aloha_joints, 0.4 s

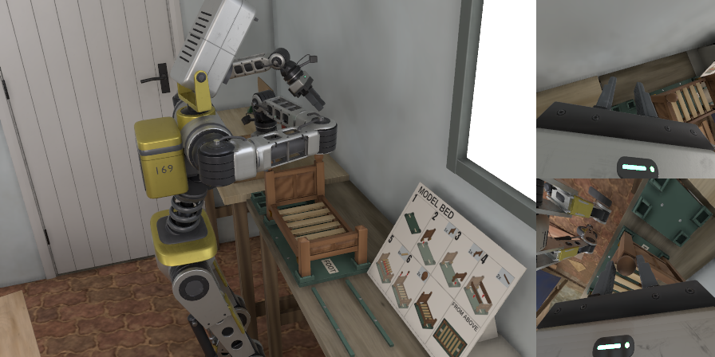R joints 88 -13 -87 96 -91 94 -27, 265 141 202, 0 0 -100, 71 70 0, 37. L joints 93 76 -79 110 -88 63 6, 500 294 316, 56 -32 -76, -50 -87 0, 33. Torso joints 447. Base. Camera -134 -1393 933, 22 87 -44, 96 -28 -6
[1.618, 1.319, -1.371, 1.915, -1.536, 1.099, 0.099, 0.30, 1.538, -0.218, -1.515, 1.670, -1.594, 1.635, -0.463, 0.34, 0.447, 0.000, 0.000, 0.000]

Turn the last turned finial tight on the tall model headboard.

[1.618, 1.319, -1.371, 1.916, -1.536, 1.098, 0.099, 0.30, 1.547, -0.216, -1.521, 1.670, -1.582, 1.621, -1.339, 0.34, 0.447, 0.000, 0.000, 0.000]
